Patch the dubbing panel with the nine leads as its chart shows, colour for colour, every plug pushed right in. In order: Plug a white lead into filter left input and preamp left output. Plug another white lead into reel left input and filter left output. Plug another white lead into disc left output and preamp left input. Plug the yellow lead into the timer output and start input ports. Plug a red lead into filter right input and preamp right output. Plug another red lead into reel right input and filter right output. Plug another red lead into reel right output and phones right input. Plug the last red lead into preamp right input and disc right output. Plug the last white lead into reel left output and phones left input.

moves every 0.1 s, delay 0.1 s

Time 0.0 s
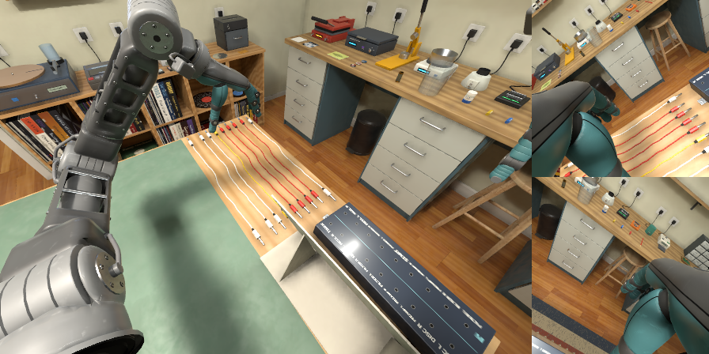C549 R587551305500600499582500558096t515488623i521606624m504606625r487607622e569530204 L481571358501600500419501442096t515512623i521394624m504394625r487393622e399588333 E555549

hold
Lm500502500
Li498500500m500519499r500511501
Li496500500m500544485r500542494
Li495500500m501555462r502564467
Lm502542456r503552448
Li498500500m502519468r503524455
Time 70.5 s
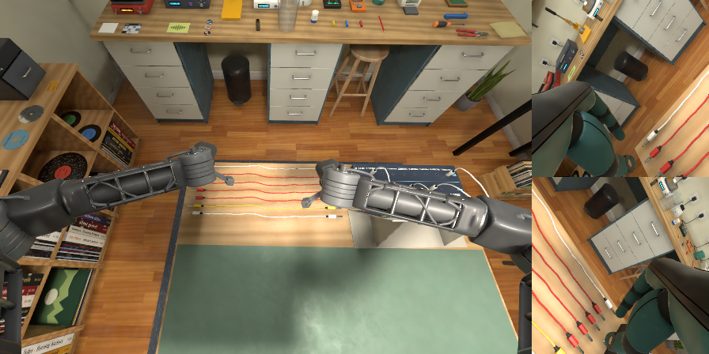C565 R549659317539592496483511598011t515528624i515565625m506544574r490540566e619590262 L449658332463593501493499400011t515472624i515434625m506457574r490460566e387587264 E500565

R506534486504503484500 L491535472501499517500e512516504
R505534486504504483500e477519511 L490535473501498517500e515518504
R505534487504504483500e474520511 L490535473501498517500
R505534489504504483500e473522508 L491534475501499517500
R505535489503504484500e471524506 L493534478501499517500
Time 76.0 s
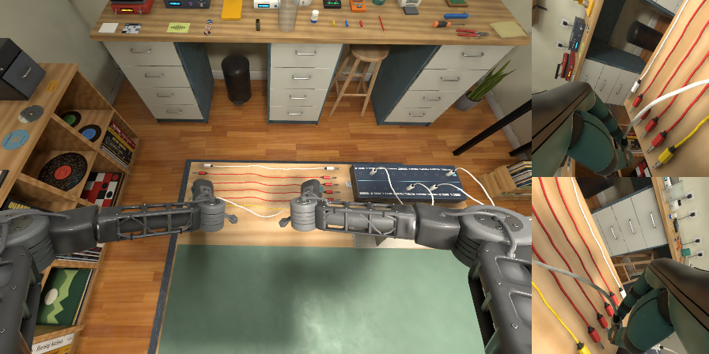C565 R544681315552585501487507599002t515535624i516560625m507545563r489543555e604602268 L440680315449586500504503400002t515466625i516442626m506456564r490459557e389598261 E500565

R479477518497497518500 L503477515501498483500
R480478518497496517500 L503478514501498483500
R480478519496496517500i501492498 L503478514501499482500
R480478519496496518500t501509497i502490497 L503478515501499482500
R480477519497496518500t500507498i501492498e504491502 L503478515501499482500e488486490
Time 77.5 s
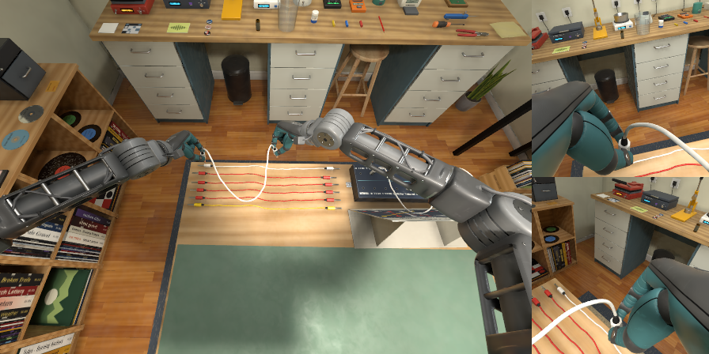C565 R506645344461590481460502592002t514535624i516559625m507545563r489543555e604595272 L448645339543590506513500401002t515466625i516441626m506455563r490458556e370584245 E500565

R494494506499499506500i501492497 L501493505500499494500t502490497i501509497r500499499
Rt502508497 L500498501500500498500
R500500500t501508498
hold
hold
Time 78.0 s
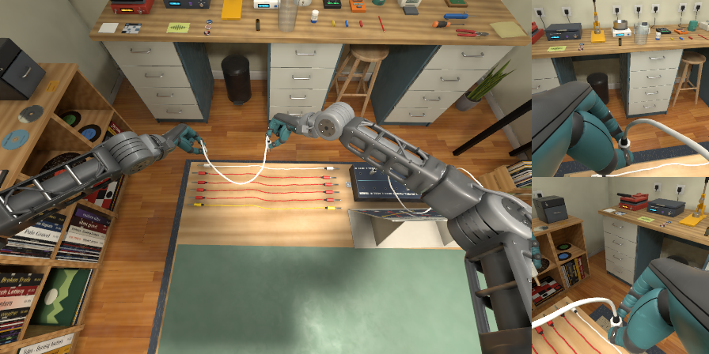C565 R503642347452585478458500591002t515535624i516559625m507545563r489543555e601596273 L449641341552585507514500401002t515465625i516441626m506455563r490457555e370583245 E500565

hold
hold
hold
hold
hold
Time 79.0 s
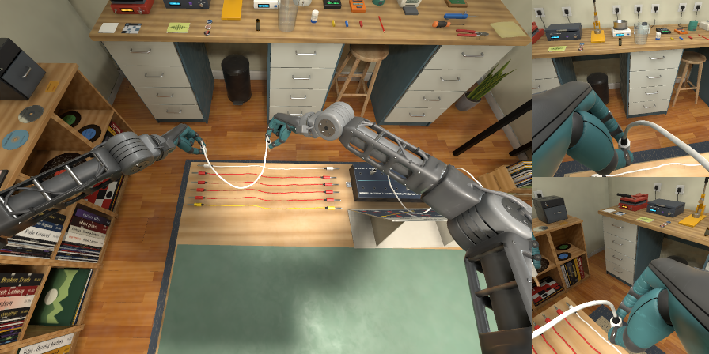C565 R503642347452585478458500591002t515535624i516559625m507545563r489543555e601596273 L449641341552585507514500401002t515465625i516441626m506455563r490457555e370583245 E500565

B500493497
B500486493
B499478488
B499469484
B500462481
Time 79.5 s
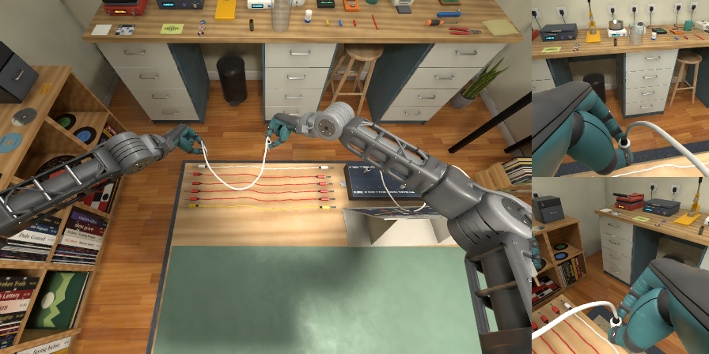C565 R503642347452585478458500591002t515535624i516559625m507545563r489543555e602596272 L449641341552585507514500401002t515465625i516441626m506455563r490457555e370583245 E500565

B501455478
B502449474
B503444471
R501500500 B504439469
B505435468
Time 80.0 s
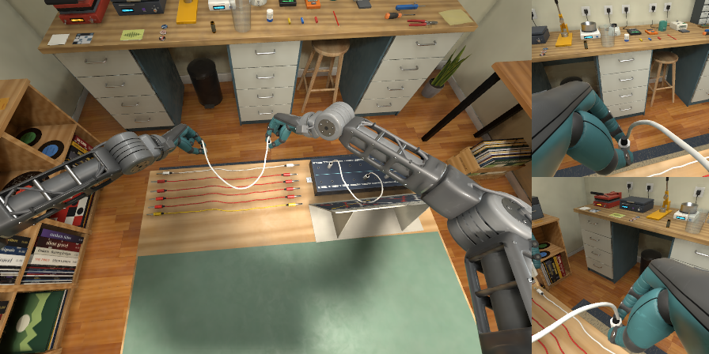C565 R503642347452585478458500591002t515535624i516559625m507545563r489543555e601596273 L449641341552585507514500401002t515465625i516441626m506455563r490457555e370583245 E500565

B508432466
L501500500 B510431465
B511430464
B514430464
B516432465
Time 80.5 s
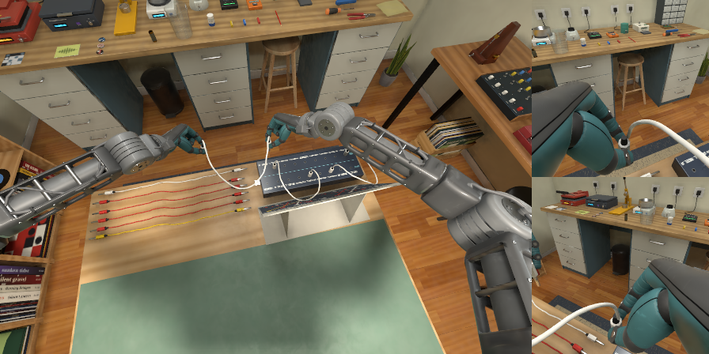C565 R503642347452585478458500591002t515535624i516559625m507545563r489543555e601596273 L449641341552585507514500401002t515465625i516441626m506455563r490457555e370583245 E500565

B516434466
B517438467
B518442469
B518447472
B517453474
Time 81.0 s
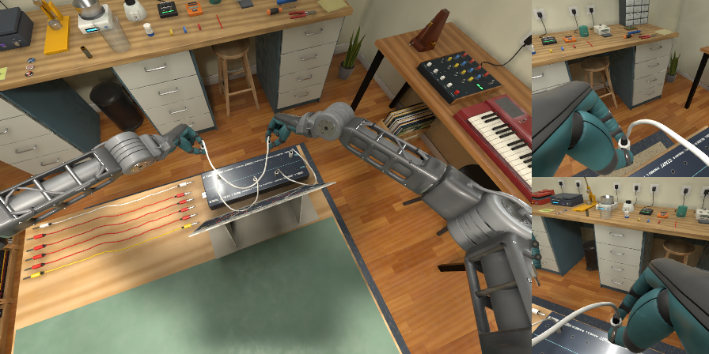C565 R503642347452585478458500591002t515535624i516559625m507545563r489543555e601596272 L449641341552585507514500401002t515465625i516441626m506455563r490457555e370583245 E500565

B516459477
B514465481
B512472485
B509479488
B506487492
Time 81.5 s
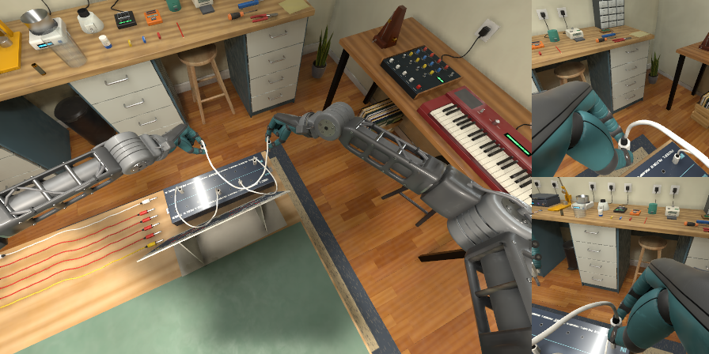C565 R503642347452585478458500591002t515535624i516559625m507545563r489543555e601596273 L449641341552585507514500401002t515465625i516441626m506455563r490457555e370583245 E500565

B503494497
hold
hold
Rt502509497i501493498
hold
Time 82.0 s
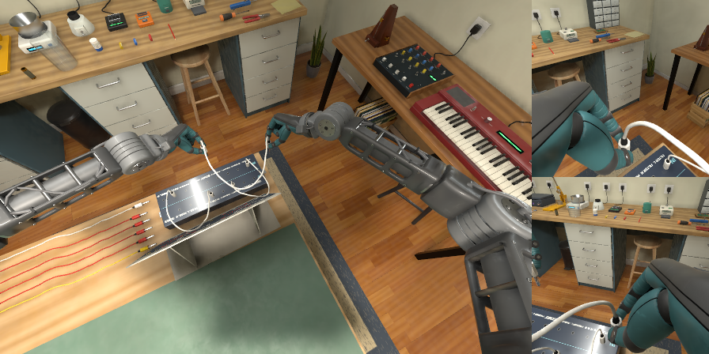C565 R503642347452585478458500591002t515535624i516559625m507545563r489543555e601596273 L449641341552585507514500401002t515465625i516441626m506455563r490457555e370583245 E500565

hold
hold
hold
hold
hold
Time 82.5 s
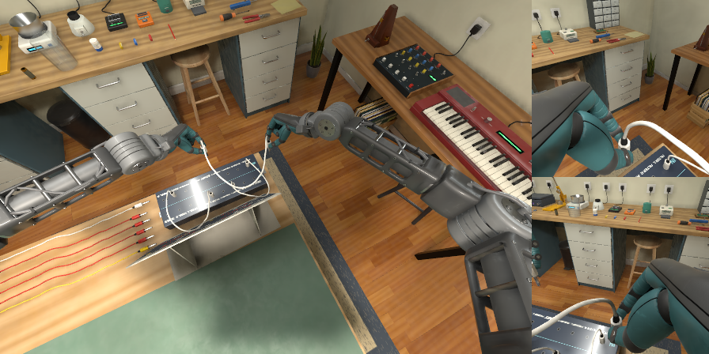C565 R503642347452585478458500591002t515535624i516560625m507545563r489543555e601596273 L449641341552585507514500401002t515465625i516441626m506455563r490457555e370583245 E500565

R493510498500500501500 L505510502t502490497i501508498
R485522495499499502500 L510521504500499500500
R477534492498499503500 L514533505
R474542491498499503500 L517541506500499501500
R476548491499499503500 L516547506500499501500
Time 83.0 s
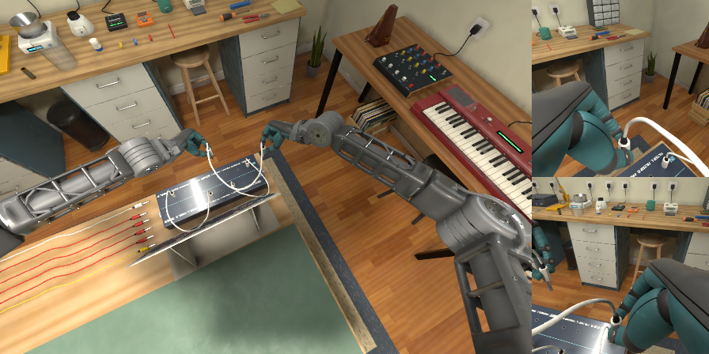C565 R497650345450583476457500590002t515535624i516560625m507545563r489543555e597601273 L453649343552585508515500401002t515465624i515440626m506455563r490457555e373588248 E500565

R481550493499499502500i501491497e477522497 L512549504t502489496i502511496e518525510
R489547496e480519496 L507547502t502487495i502513495e515522506
R495540500500501501500t501511497i502490497e483517495 L502540501t502486495i502515495e513520503
R499530501t501509497i501492497e488513495 L501529500t502488496i502513496e509515500
R500520500t501511497i502490497e492508497 L500519500t502490497i502511497m500500499e506510500
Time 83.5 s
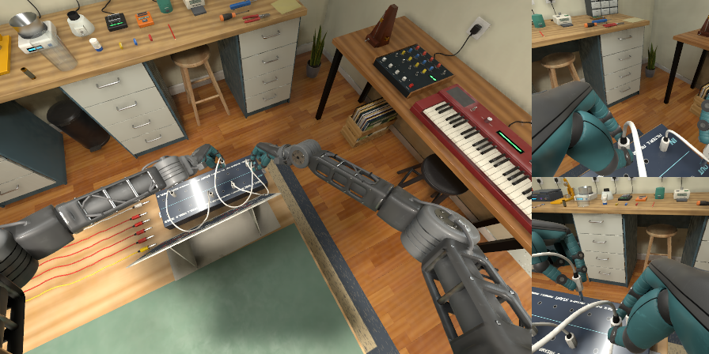C565 R488675342448581474456500590002t515535624i516559625m507545563r489543555e586613271 L458674345552585508515500401001t516464624i516441626m506455563r490457555e382600253 E500565

R500509500t501509497i501492497 L500509501t501492497i501509497e503505500
Rt501507498i501492498 Le501502499
L500500500500499500500
Lt501491497
Rt501508498
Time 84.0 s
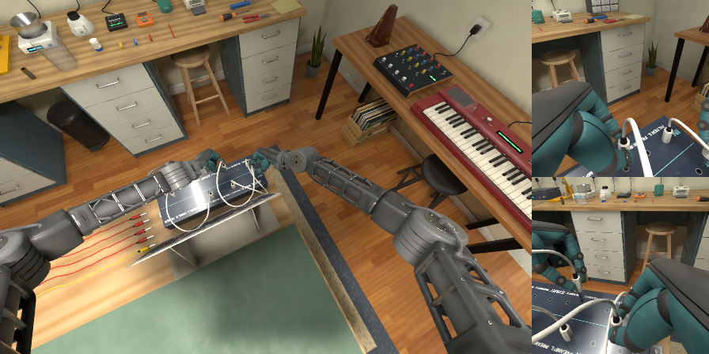C565 R488680342447581474456500590002t515535624i516560625m507545563r489543555e583615270 L458679345551585508516500401002t516465624i516441626m506455562r490457555e384603252 E500565

hold
hold
hold
R499499500
hold
hold
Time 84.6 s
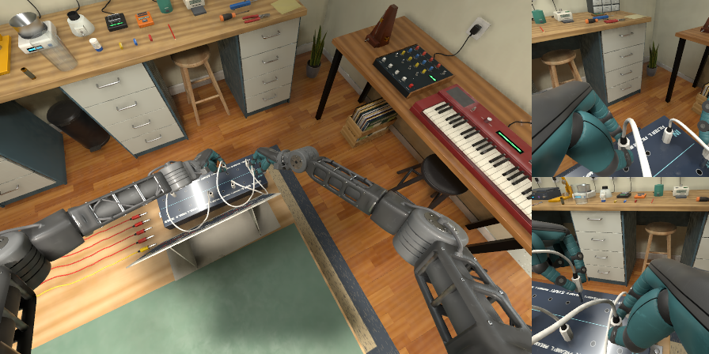C565 R488680342447581474456500590002t515535624i516560625m507545563r489543555e583615270 L458679345552585508516500401002t516465624i516441626m506455562r490457555e384603252 E500565

hold
R502504499501499500500 L502503500503500502500
R503507498502499500500 L503507500505500504500
R503509498502500500500 L503508498504500503500
R501508499 L501507500
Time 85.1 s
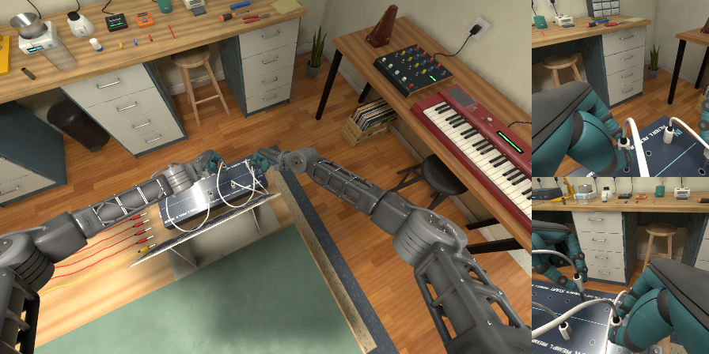C565 R489682341447581475455499590002t515535624i516560625m507545563r489543555e584616269 L459681345549586511516504401002t516465624i516441626m506455562r490457555e385606251 E500565

R499507500 L499506501
R499507500 L500507500
R500506500 L500506500
R500505500 L500505500
L500503500
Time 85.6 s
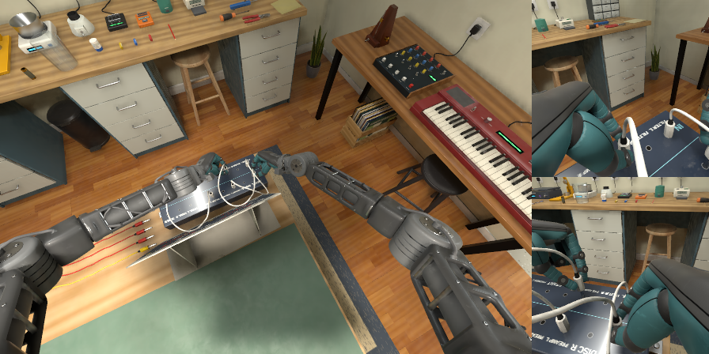C565 R489686341447582476456498590002t515535624i516560625m507545563r489543555e582617268 L459684345548587513516506401002t516465624i516441626m506455562r490457555e386609251 E500565

hold
hold
hold
R500501500t502513496i502487496r500500501 L500502500t501487496i502513496m500500501r500500501
R500503500t502516494i503484494 L500503500t502484494i503516494
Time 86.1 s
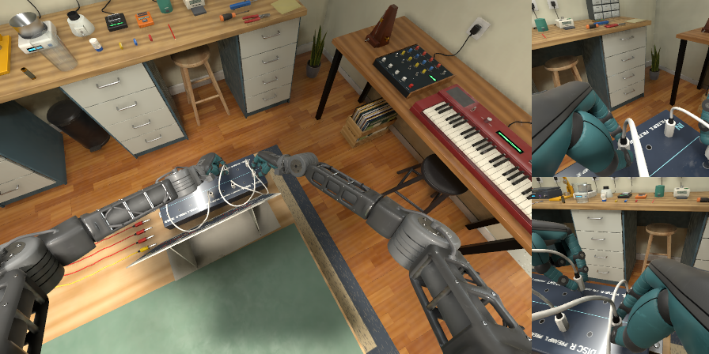C565 R489686341447582476456498590002t515535624i516560625m507545563r489543555e582618268 L459685345548587513516506401002t515465624i516441626m506455562r490457555e386609251 E500565

R500505500 L500504500t502483494
R500506500i503484494 L499505499
R501507499t502516495r500500499 L499507499t502484495m500500499r500500499
R501510498t502519493i503481492 L499510498
R501513498t502523491i503478490 L500512497t502481493i503520492
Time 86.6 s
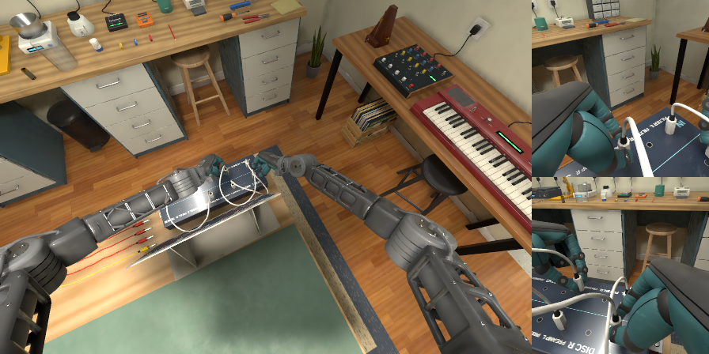C565 R489688341447581476456498590001t516536624i517559625m507545563r489543556e581619267 L459687346548587513516506401001t515464624i516441626m506455563r490457556e387610250 E500565

R501513498t502526489i503475488 L500512497t502477491i503523490
R501514497t502529487i503472486 L499514497t502474489i504526488e504503502
R501516496t501532485i501470484 L499516496t502472487i503530485e504504502
R502515496t502534484i503468483 L500514496t503470485i501533482e504506500
R503513496t502534483 L499513495t504468484i504534481
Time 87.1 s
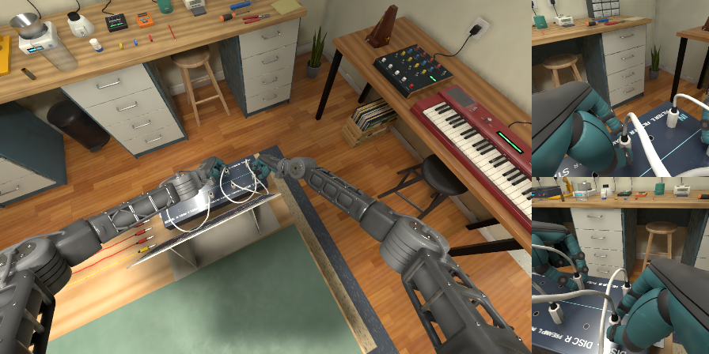C565 R489692341447581476456497590001t517536624i517558625m507545563r489543555e578621266 L459691345549586513516506401000t516463623i518441626m506455562r490457555e389612251 E500565

hold
Li506534482
R502507496 L499506497
R501502497 L500502498
R500500498 L500500499
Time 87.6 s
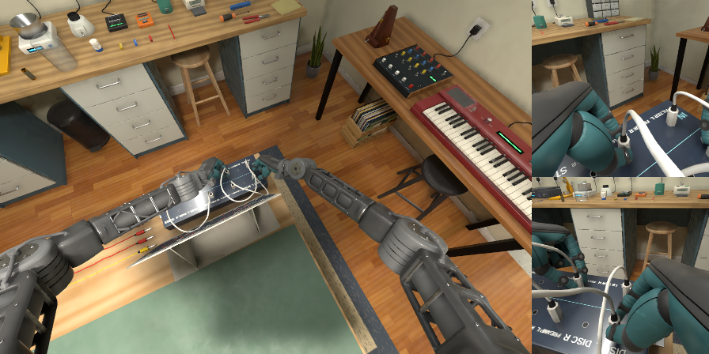C565 R489693341447581476456497590001t518536624i517558625m507545563r489543555e578621266 L459692345549586513516506401000t515463623i516441626m506455562r490457555e389612250 E500565

R500499500 L500498500
R500499500
Rt504533483i506468482
Rt503527488i504474487m500500499
Rt502519493i503482492r500501499 Lt506469485i507535481
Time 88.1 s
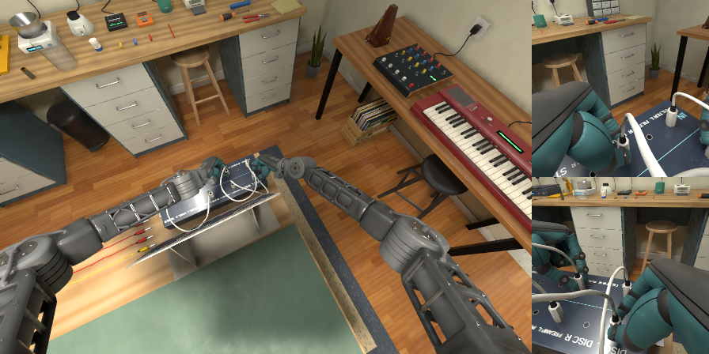C565 R489692341447582476456498590001t516536624i517558625m507545563r489543555e578621267 L459691346548587513516506401000t514463623i516441626m506455562r490457555e389612251 E500565

Rt501512496i501488496 Lt504476489i505527487
R500501500t500504499i500496499r501500500 L499500500t501491497i501510497
R499502500t500499500i499501500m500500501r500499501 L499501500t500501500i499499500
R500502500t500498500i500503500 Lt500503500i499497500
Rt500496500i500505500 Lt500504500i499495500
R500500500t499494500i499506500m500498503r500498504 L500500500t501507500i500494499m500501505r500502504
R500497500i499504500m500499504r501497506 L499497500m500501504r500501505
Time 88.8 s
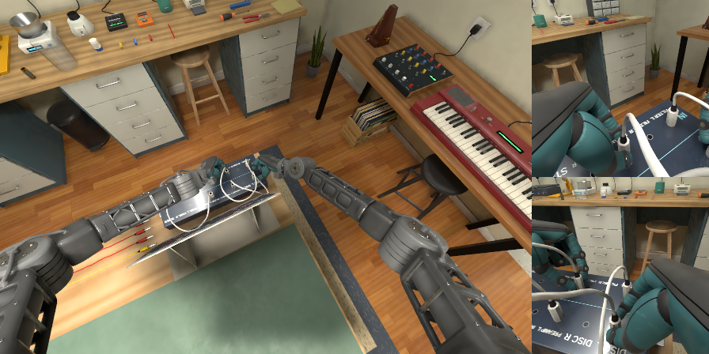C565 R489693341447582476456498590006t516532624i516562625m507545563r489543556e578621266 L459691346548587513516506401005t514466624i515438626m507455562r490457555e389612251 E500565

R506488503t499497500m500499508r501497507 L495488499t501504501i500498500m500501508r500500507
R513479506r500499506 L489478497500500501500m500500504r500501506
R518468508501500497500m500500503r500500504e525480508 L484467496499500502500i500501500r500501505
R520460509502500494500t500501500m499500502r500501503e529472511 L480459494498500504500m500500502r500502503
R521455510504500491500m499500502e528468512 L480455493496499508500t500499500
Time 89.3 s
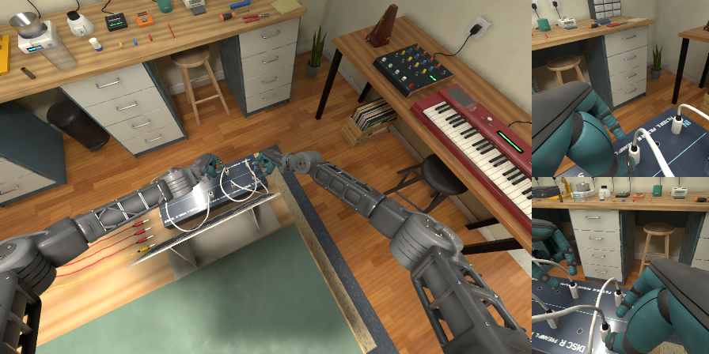C565 R494684343449583477456498590012t515528624i515566625m507543571r490540564e584616268 L455683344547587513516505401012t515472624i515433626m507457570r490459564e383606250 E500565

R519454509505500488500 L481454491495498510500m500500502
R517453508506500486500m500500502 L483454491494498511500m500500502
R516452508506500485500 L483454492494498512500m500500502
R516452508506500484500 L483454492494498513500m500500502e491473500
R515454508506500484500 L484455492493498513500e494475502
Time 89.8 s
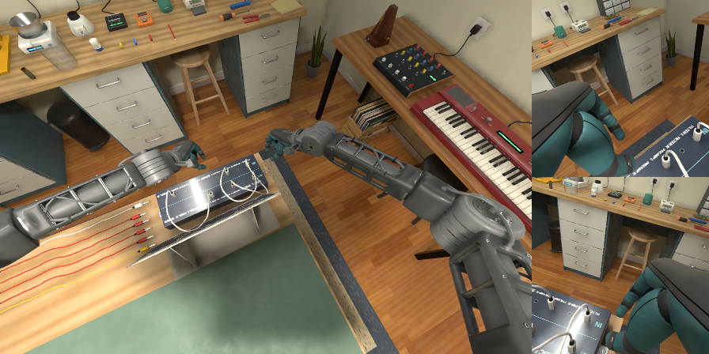C565 R504659349468594486456498590011t515529624i515566625m506543573r490540566e597599274 L444658339530595506520500402011t515472624i515434625m507457572r490460566e373590247 E500565

R512462506505500487500 L486462493494498511500e496480502
R510472504504500491500 L490472494496498508500
R506486502502500495500 L494485496
R501495501 L499495499499500501500
hold
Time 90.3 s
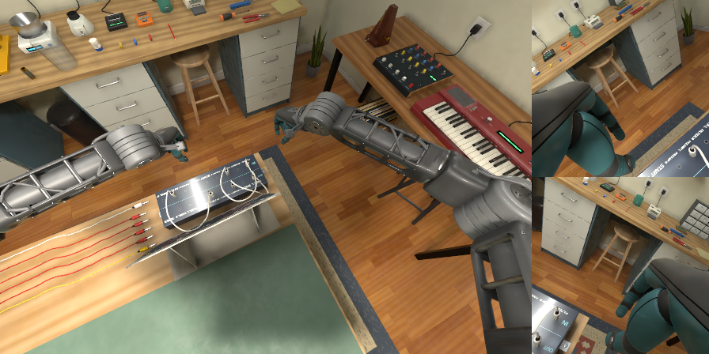C565 R511642352488599495456499590011t515529624i515566625m506543573r490540566e599588277 L437641335514599499523496403011t515472625i515434625m507457574r490460566e371580247 E500565

hold
B500501500
B498504502
B495510505
B492517509
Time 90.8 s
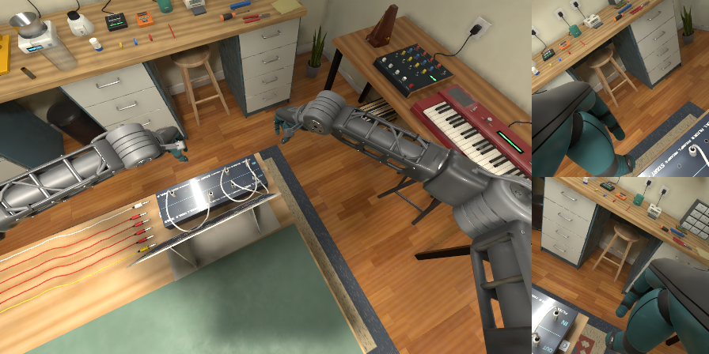C565 R511641353488599495456500590011t515529624i515566625m506543573r490540566e599588277 L437641336514599499523496403011t515472625i515434625m507457574r490460566e371580247 E500565

B489524512
B486531516
B483537519
B481543522
B481549524
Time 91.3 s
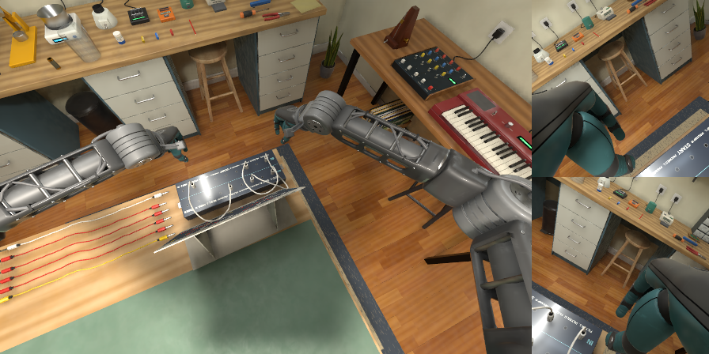C565 R511641353488599494456500590011t515529624i515566625m506543573r490540566e599588277 L437641336514599499523496403011t515472625i515434625m507457574r490460566e371580247 E500565

B480554527
B478559529
B478563530
B479566531
B480567532
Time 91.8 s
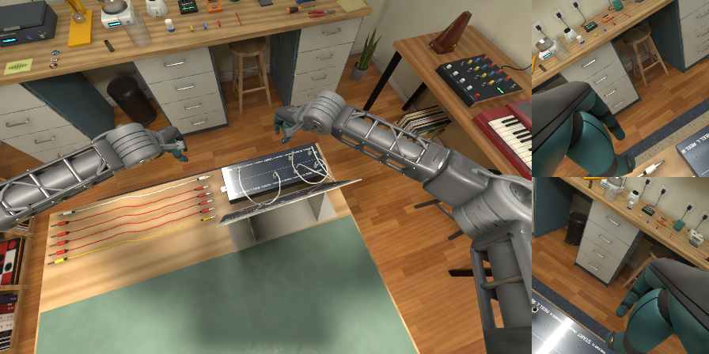C565 R511642352488599494456500590011t515529624i515566625m506543573r490540566e599588277 L437641335514599499523496403011t515472625i515434625m507457574r490460566e371580248 E500565

B481569533
B483569533
L499500500 B486569532
B488567531
B489565530
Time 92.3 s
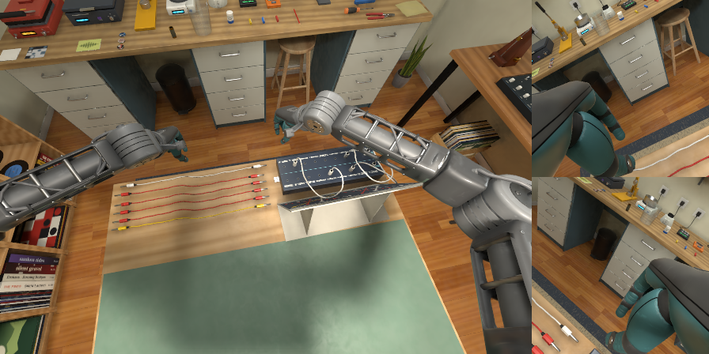C565 R511642352488599494456500590011t515529624i515566625m506543573r490540566e599588277 L437641335514599499523496403011t515472625i515434625m507457574r490460566e371580248 E500565

B491561529
B493557527
B495551524
B497545521
B498539518
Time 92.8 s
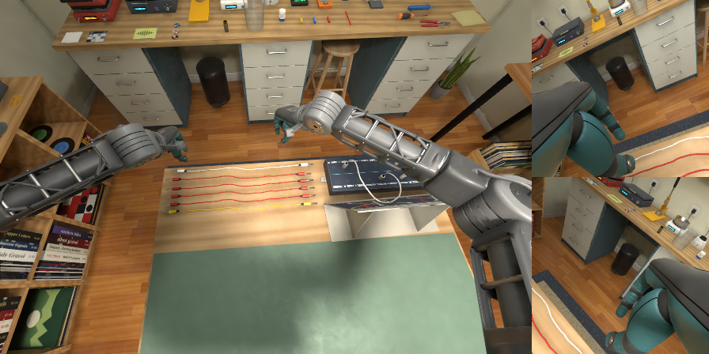C565 R511642352488599494456500590011t515529624i515566625m506543573r490540566e599588277 L437641335514599499523496403011t515472625i515434625m507457574r490460566e371580247 E500565

B498533515
B499522512
B500508508
B500500504
hold
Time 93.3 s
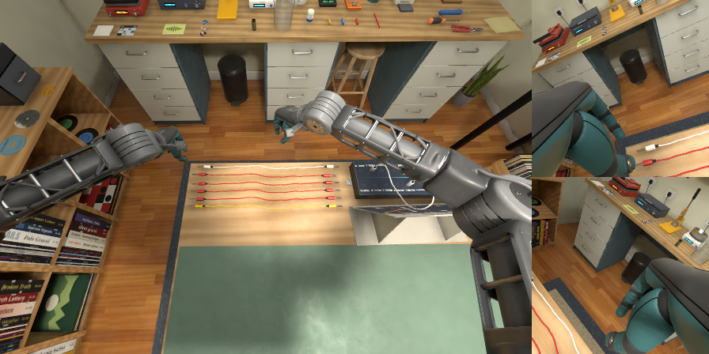C565 R511642352488599494456500590011t515529624i515566625m506543573r490540566e599588277 L436641336514599499523496403011t515472625i515434625m507457574r490460566e371580247 E500565

hold
hold
hold
hold
hold
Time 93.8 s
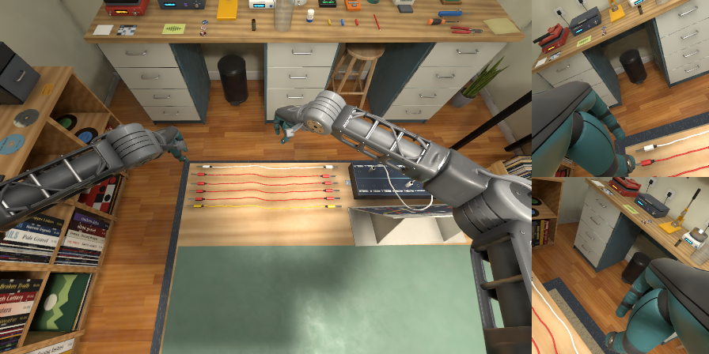C565 R511642352488599494456500590011t515529624i515566625m506543573r490540566e599588277 L437641335514599499523496403011t515472625i515434625m507457574r490460566e371580247 E500565

R505506495501501496500 L501506497500501504500
R512513489502503492500 L502513494499502508500
R518520483503505488500 L503521491499502512500
R522525480503505485500 L503525490499503515500
R523527479503505484500 L504527488499503517500
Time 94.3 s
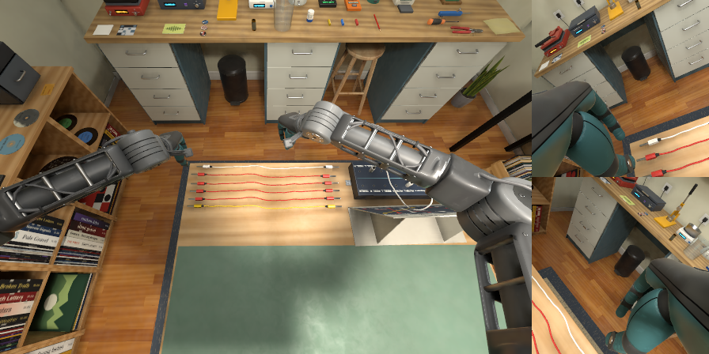C565 R516647348498600497460502592011t515529624i515566625m506543573r490540566e601589275 L437646333504600498522497402011t515472625i515434625m507457574r490460566e373582250 E500565

R523527479504506483500 L504527488499503517500
R523527478504506483500 L504527489499503517500
R522527478504506483500 L503528489499503517500e518510516
R523528478503506483500 L504528489499503517500e519510516
R522528479503506483500 L504527489499503517500e521512516
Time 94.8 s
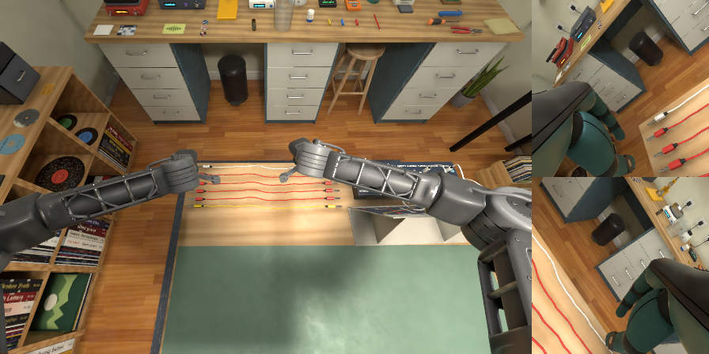C565 R530661337529596503471505596011t515529624i515566625m506543573r490540566e604593273 L438661327472596496516500401011t515472625i515434625m507457574r490460566e381588257 E500565

R523528479504505483500 L503528488498503517500
R523528478504505484500e493510500 L503528488498503517500
R523528478503506484500 L504528488499503517500
R523528480503506483500 L504528489499504517500
R521529481504506483500 L502529489498504517500
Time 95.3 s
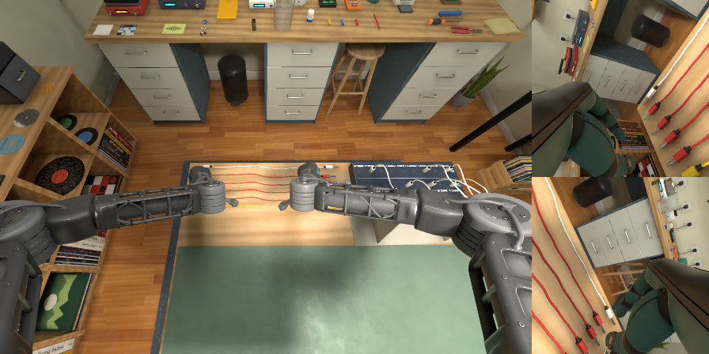C565 R544676326556582505483505598011t515529624i515566625m506543573r490540566e601598272 L439675321444582496510502401011t515472625i515434625m507457574r490460566e393596265 E500565

R518529482504506483500 L502529490499503517500
R515528486503506483500 L503529491499503516500e531519507
R512528489503505484500 L503528493499503516500e532518506
R508524492503504487500 L502523496499503514500
R506517494502504490500 L502517497499502510500
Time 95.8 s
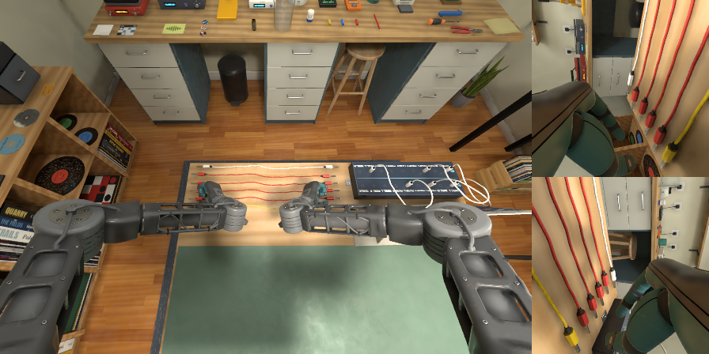C565 R554690317579561503495502600011t515529624i515566625m506543573r490540566e591609271 L439690316421561497504501400011t515472625i515434625m507457574r490460566e408606269 E500565

R503509497501502495500 L500509498500501505500
hold
R500500500500500500500
R500500500
R501501500 L499501501
R509508498e502499500 L492507500499499500500
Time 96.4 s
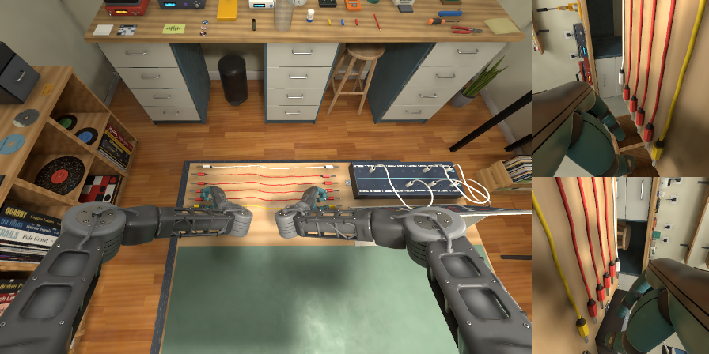C565 R556694316585553502498500600011t515529624i515566625m506543573r490540566e586613270 L439694315415553499502501400011t515472625i515434625m507457574r490460566e414610269 E500565

R516515497 L485514498
R515521498 L487520497
R510524498 L491523498500499500500
R504520498 L496517499
R501513499 L499509499
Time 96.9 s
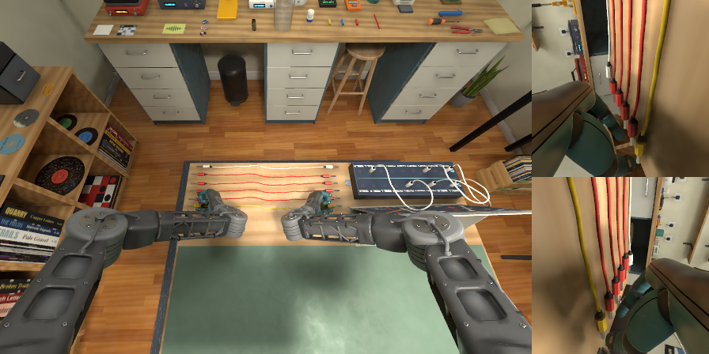C565 R562703315585553501498500600011t515529624i515566625m506543573r490540566e586615268 L434702315415553497504500400011t515472625i515434625m507457574r490460566e414614267 E500565

R499509499 L501504499
R500506499 L500504497
L500505496
R500501500 L500505496
L500505497
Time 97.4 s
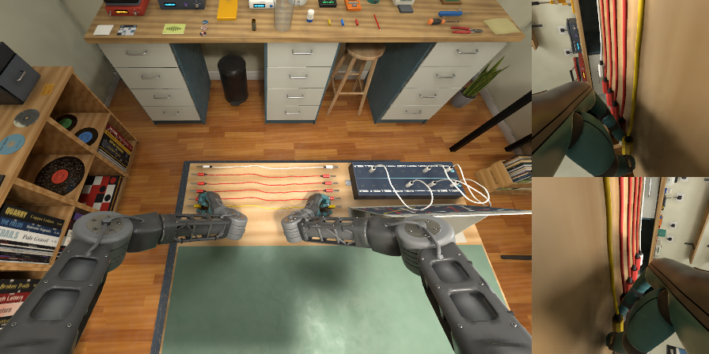C565 R562707314585553502498500600011t514529624i515566625m506543573r490540566e584618267 L434706314415553497504500400011t515472625i515435625m507457574r490460566e415616266 E500565

Rt501499500i500499500 L500504499
hold
Lt501500500
Rt502500500
hold
Rt502505500i501494500 L499502499t501495500i500504501
R501501499t501505500 L498502499
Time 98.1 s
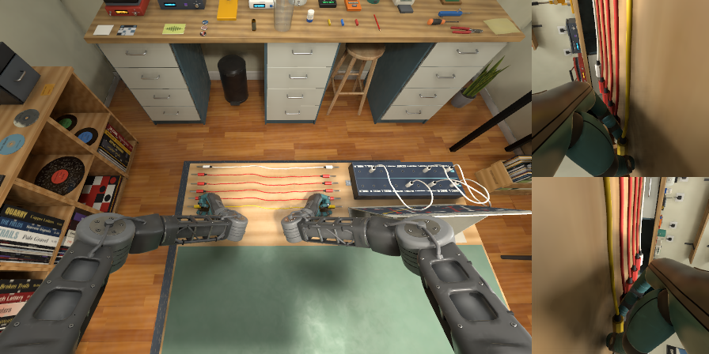C565 R562707314585553502498500600011t514528624i515566625m506543573r490540566e584618267 L434707313415553497504500400011t514472624i515435625m507457574r490460566e416616265 E500565

R503501499t501505500 L497501499t501494500i501505500
Rt501505500i501493500 Lt500495500i501508500
Rt501504500i501494500 Lt500495500i501508499
Rt501505500i501493500 Lt500499500i501505499
Rt501504499i501493498 Lt501492497i502509496
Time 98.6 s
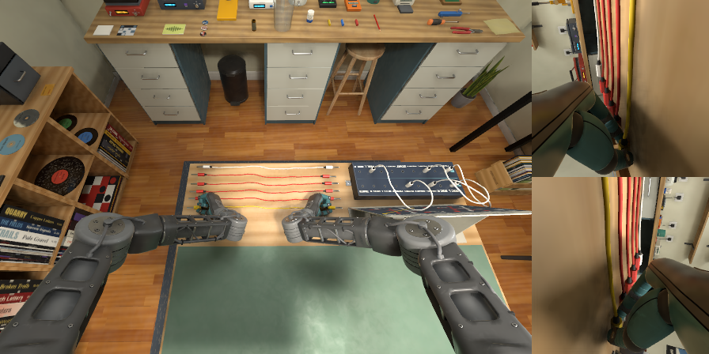C565 R563707315585553502498499600003t515534625i515560627m506543574r490540566e584618267 L433707313415553497504500400003t515466625i515440627m507457574r490460566e415616265 E500565

R501500498t501511496i502487495m500500498r500500498 L499500497t502485495i503516494m500500497r500500497
R501496498t502518493i504480491m500500497r500500497 L500496497499500499500t503481493i504520492
R497485499500500502500t502516494i503483493m500500497 L503486499499501497500t502482493m500500497r500500497e490488505
R493473502500500506500t501511497i501490497m500500497r500500497 L507475502499501494500t501487495i501514495m500500497r500500497e484481507
R491463505500500511500t501509497i500492497m500500497r500500497 L513464505498502490500t501492498i499509497m500500497e478475507
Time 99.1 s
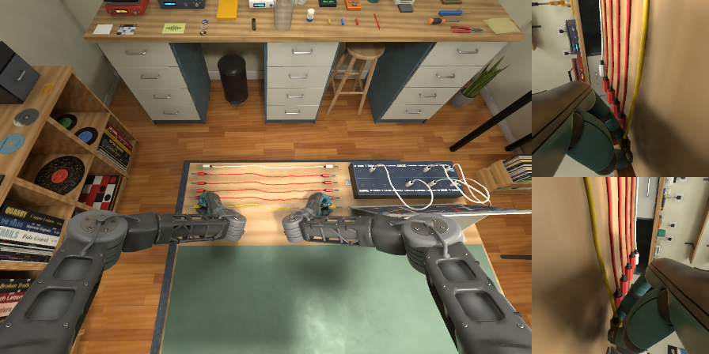C565 R562703314583555502498500600001t515534624i516557626m506543571r490540563e586616268 L434703313417556498503499400000t515464624i518441626m507457571r490460562e413614266 E500565

R492459506500500514500t501510497i501491497m500500497 L519460506497503486500t502491498i500510497m500500497r500500497e474473505
R494462509500500516500t502512496i502488496m500500497r500500497 L522462509497503483500t503488497i502512496m500500497r500499497e476475503
R496467511500500517500t502514495i502487495m500500497 L522467511496503483500t502486495i502514495m500500497e479478501
R497470511500500518500t502515495i503485494m500500497r500501497 L521470511496503483500t502488496i502512496m500500497r500499498e483481500
R497471511499500518500t501509498i501490497m500500497 L521471511496503483500t501491497i501509497m500500497r500499498
